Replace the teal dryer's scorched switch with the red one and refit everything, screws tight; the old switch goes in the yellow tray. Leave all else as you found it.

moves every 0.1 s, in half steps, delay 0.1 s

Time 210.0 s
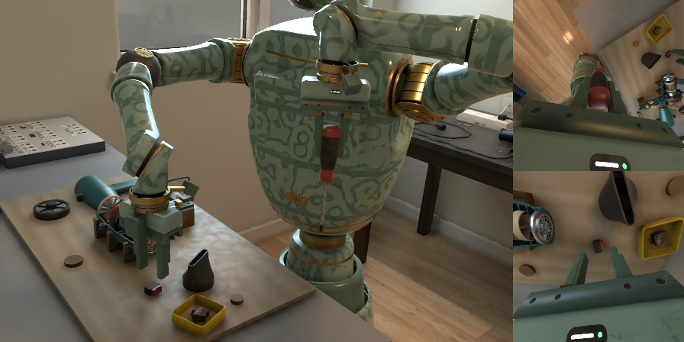C521 R457630453500600500582500443042e441551520 L534573463500600501401500512028e602523437

hold
hold
R501498502
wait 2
R500506500500500500496
R500516500
R498528501
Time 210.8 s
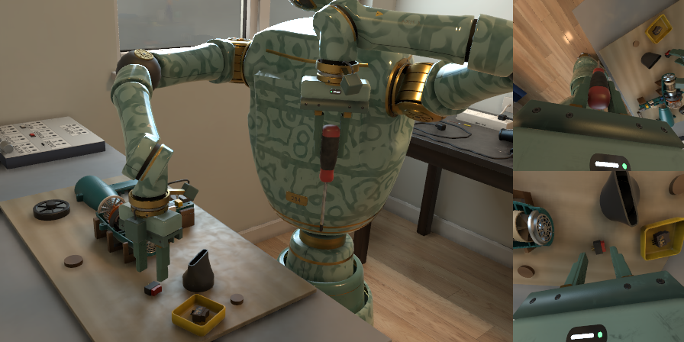C521 R457631453500600500582500443040e441551520 L534573463500600501401500512028e602523437

R498532501
R501528502
R501520502
hold
R500502500
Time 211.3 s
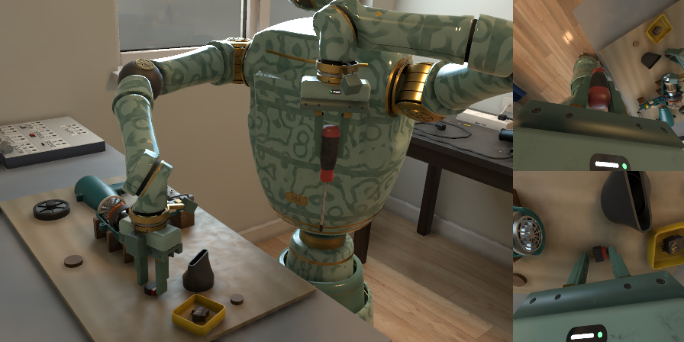C521 R457638453500600500582500443038e442556519 L534573463500600501401500512028e602523437

R500498500500500500487
hold
hold
hold
hold
R501492502500500500495
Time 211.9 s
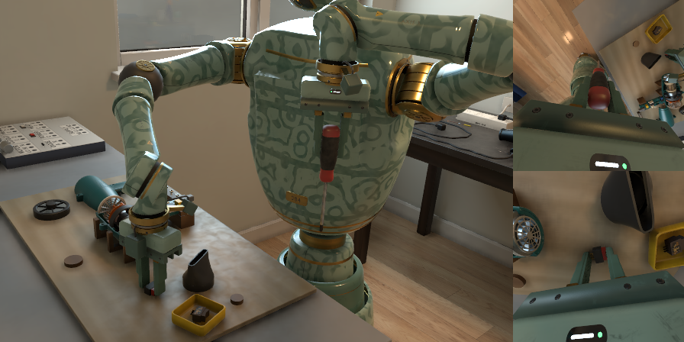C521 R457639453500600500582500443029e442556519 L534573463500600501401500512028e602523437

R501482502
R501466502
R501458502
R500470500
hold
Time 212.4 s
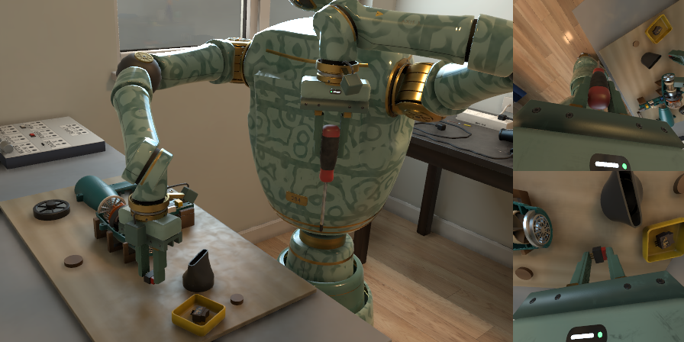C521 R457632453500600500582500443029e441552520 L534573463500600501401500512028e602523437

hold
R501498502
hold
hold
hold
R500482500
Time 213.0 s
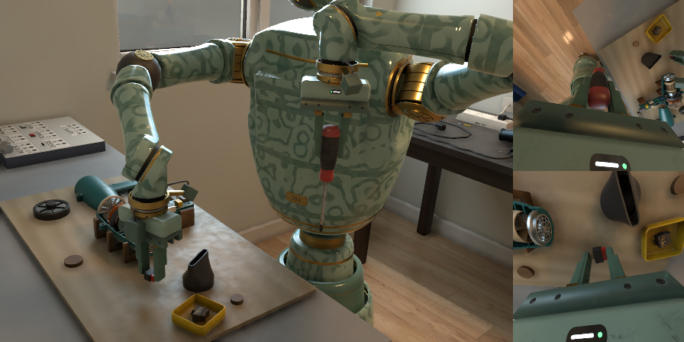C521 R457631453500600500582500443029e441551520 L534573463500600501401500512028e602523437

R501462502
R501442502
R501434502
R501438502
R501450502
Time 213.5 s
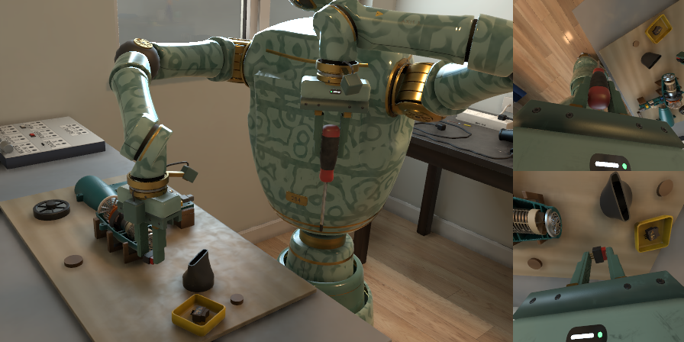C521 R457620453500600500582500443029e441545521 L534573463500600501401500512028e602523437

R500464500
R501478502
R501488502
hold
hold
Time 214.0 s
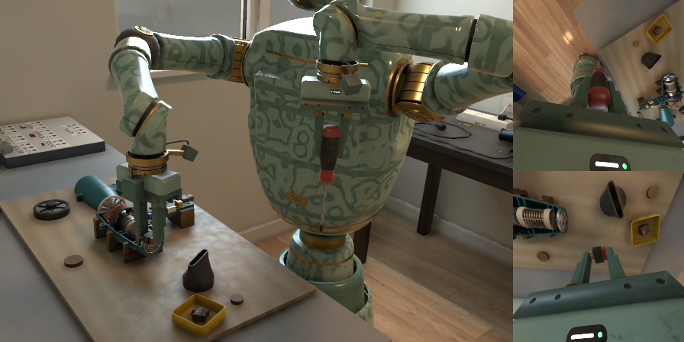C521 R457612453500600500582500443029e441540522 L534573463500600501401500512028e602523437

R500500500
B500500499
B500497490
B499492474
B498488457
B497484445
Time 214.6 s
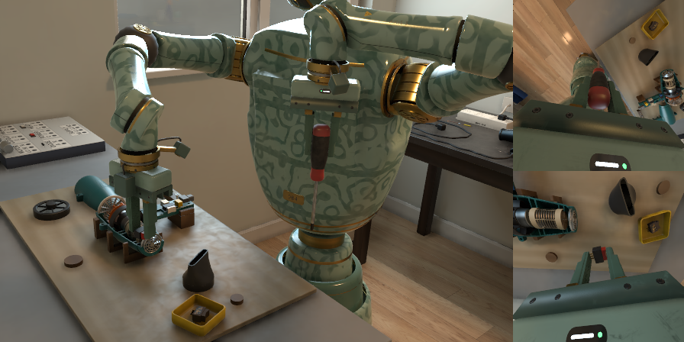C521 R450612459500600500579500438029e438540527 L528573465500600501401500517028e597523436

B497482438
B497482439
B497485446
B498488459
B499493476
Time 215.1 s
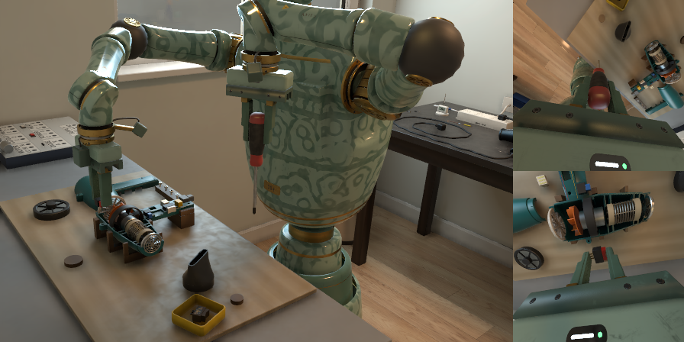C521 R425612491500600500564500423029e428540559 L502573480501600500407501537028e563523436

hold
hold
hold
hold
hold
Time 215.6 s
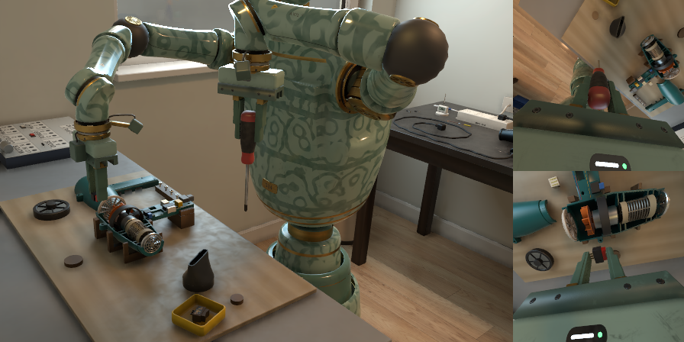C521 R423612494500600500562500422029e427540565 L500573481500600501408500540028e557523437

R520500512500498500500
R543500524
R565498537
R579500547
R583510550500502500500
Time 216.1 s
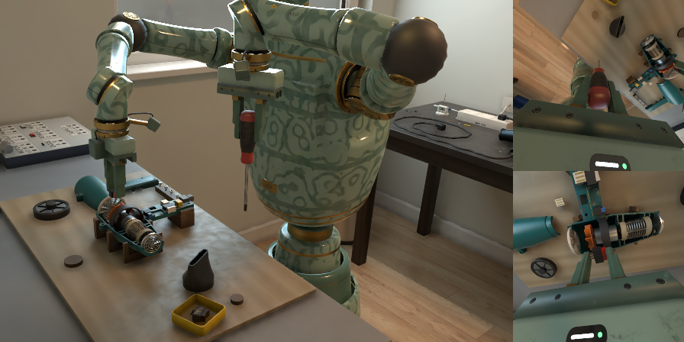C521 R433612500500600500563500422029e425537569 L499573481501600501408500540028e557523437

R579520547
R562532536502502499500
R539538524
R523536512
R513526507
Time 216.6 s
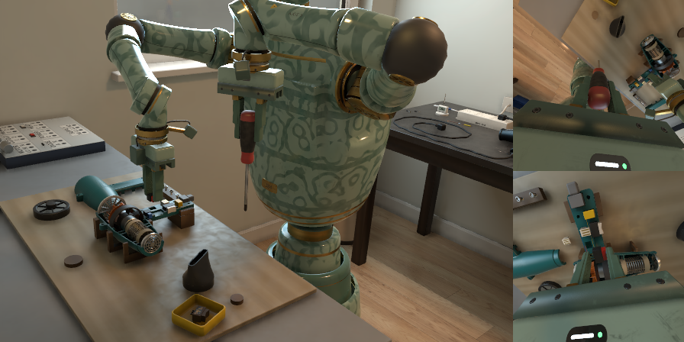C521 R449619510500600500562500421029e423538572 L499573481501600501408500540028e557523437

R506512503
hold
hold
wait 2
R501512502
R501522502
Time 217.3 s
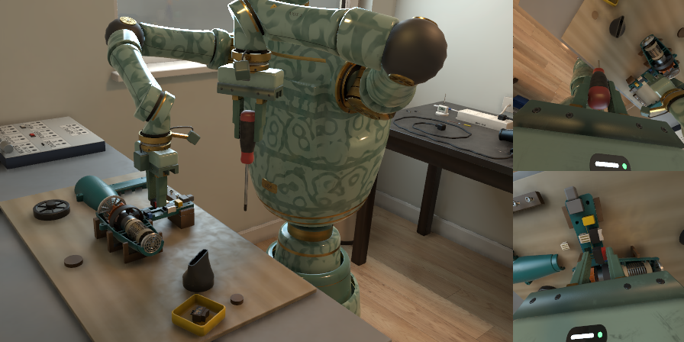C521 R450622510500600500562500421029e423541572 L499573481501600501408500540028e557523437

R500522500
R500514500
R500510500
R500508500
hold
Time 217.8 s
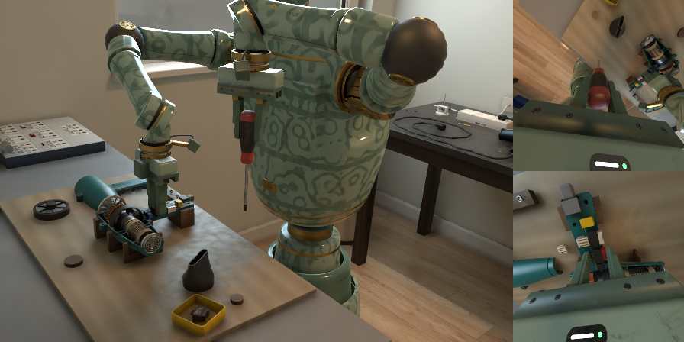C521 R450626510500600500562500421029e423543571 L499573481501600501408500540028e557523437

hold
hold
R501500502500502500510
R501500502500502500508
hold
hold
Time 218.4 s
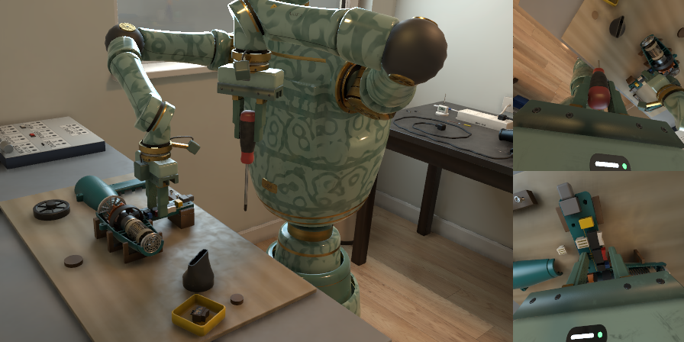C521 R450627510500600500561500421037e423544571 L499573481501600501408500540028e557523437

R500490500
R500476500
R496468509498518501500
R488468523498552501500
R482476533499580498500
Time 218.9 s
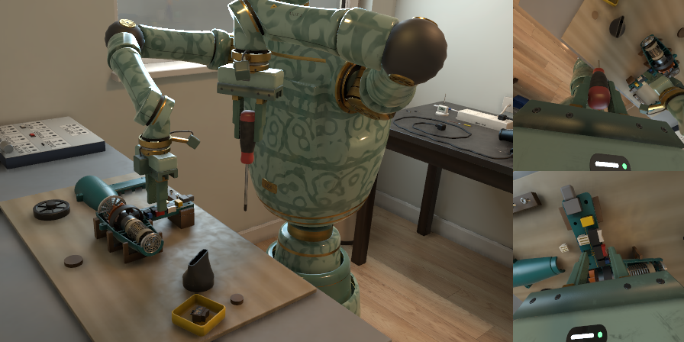C521 R450623511500600500557500418037e422541572 L499573481501600501408500540028e557523437

R478488538499592498500
R476500539500594500500
R478502538500594500500
R479506540500594500489
R476512539500594500500
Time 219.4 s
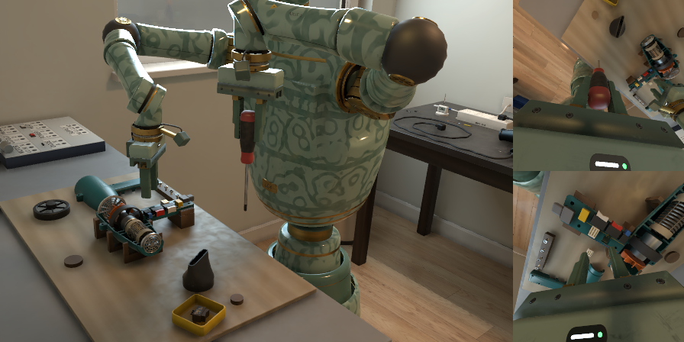C521 R444620520500600500478500403037e418542584 L499573481501600501408500540028e557523437

R480524534500584500500
R484536525500564500500
R491542517500540500500
R497536506
R501524502
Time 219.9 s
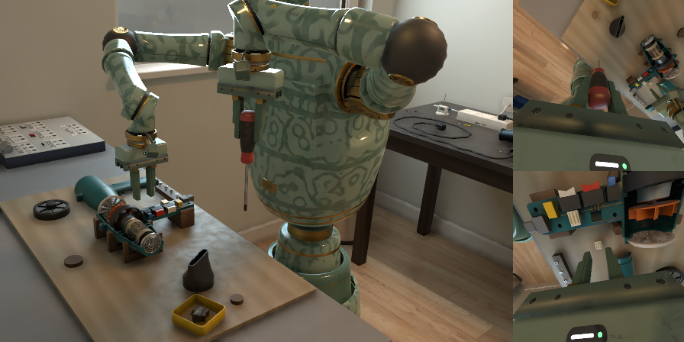C521 R439628528500600500422500437026e415550593 L499573481501600501408500540028e557523437

R502510499500500500500
R500500500
hold
hold
hold
R500510500
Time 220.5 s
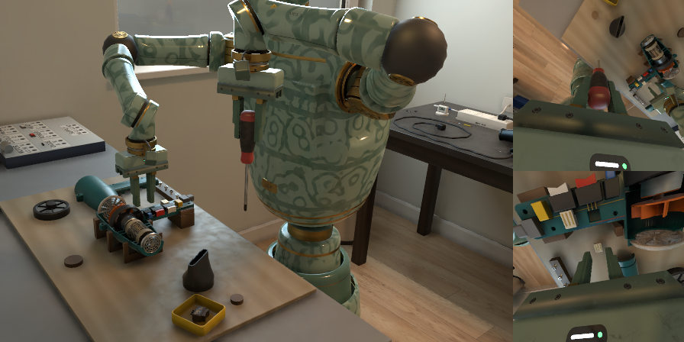C521 R439631528500600500421500438026e415552592 L499573481501600500408500540028e557523437

R500522500
R500522500
R500516500
R500514500
R500514500
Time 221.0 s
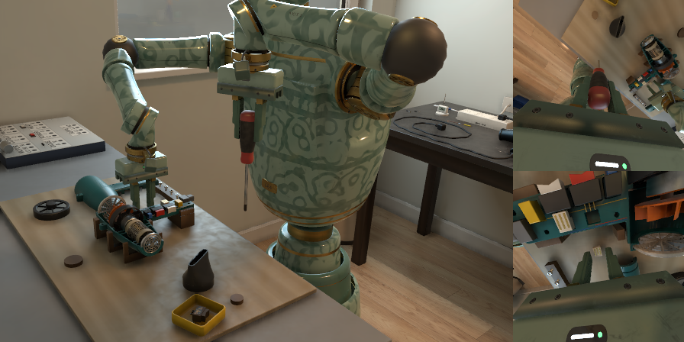C521 R439635528500600500421500438026e415554592 L499573481501600501408500540028e557523437

R500510500
hold
hold
R503498501500498500484
hold
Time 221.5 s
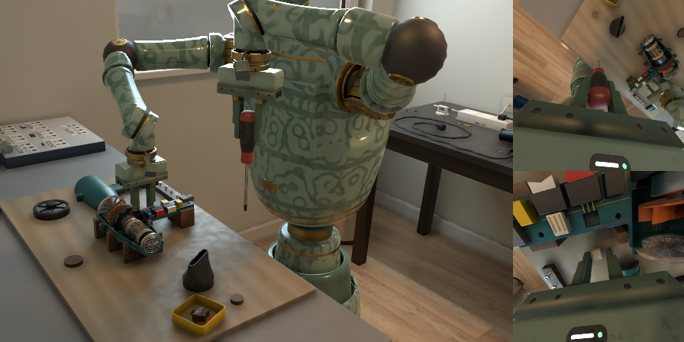C521 R439638528500600500421500438026e415556591 L499573481501600501408500540028e557523437

hold
hold
R500498500
R500490500498500501496
R500478500498500501504
R502454499
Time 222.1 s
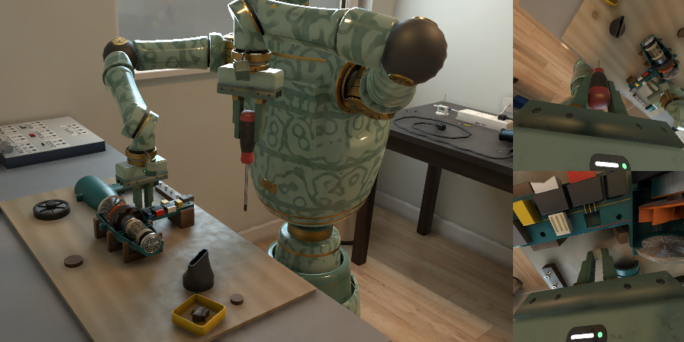C521 R439637528500600500422500438014e415555591 L499573481501600501408500540028e557523437

R506432494
R518434474502502499500
R530452456
R533474449
R527492455
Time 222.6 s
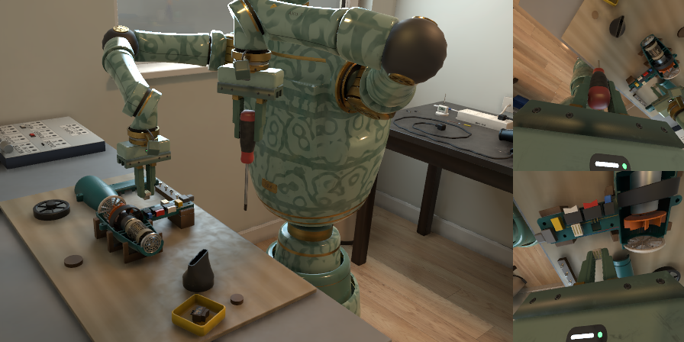C521 R442623523500600500421500438014e416547587 L499573482501600500408500540028e557523437

R521500468
R513500479
R506500490
hold
R501500502
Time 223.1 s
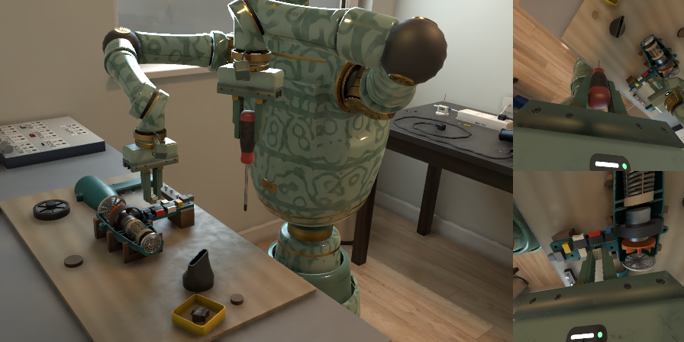C521 R447622515500600500421500438014e419548578 L499573481501600500408500540028e557523437

hold
hold
hold
R500508500
R499516503500502500500
R501516502
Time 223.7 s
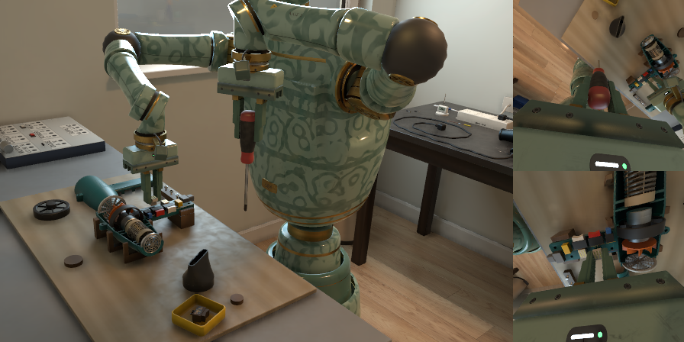C521 R447623515500600500421500439014e419548578 L499573481501600501408500540028e557523437

R500512500
R500512500
R501512502
R501508502
hold
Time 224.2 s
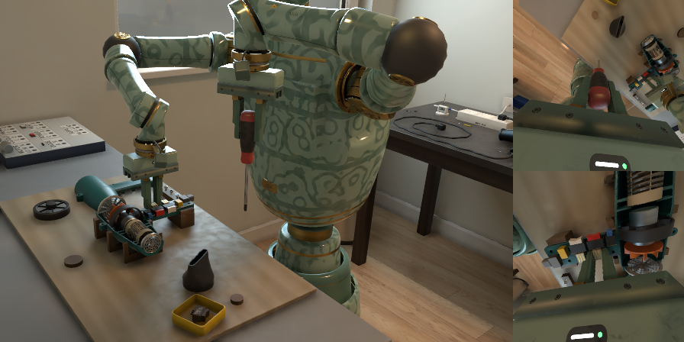C521 R447627515500600500421500439014e419551578 L499573481501600501408500540028e557523437

hold
R500500500500500500510
R500500500500500500508
hold
hold
R500492500
